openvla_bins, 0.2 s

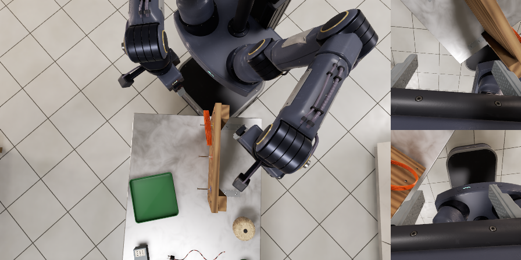R -72 -144 733, 11 11 99, -63 -76 15, 95. L 148 58 656, 1 13 99, -67 -73 10, 110. Camera 1847, -1 -13 -99

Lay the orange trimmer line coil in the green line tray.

135 137 143 135 153 138 195 128 128 128 128 128 128 255
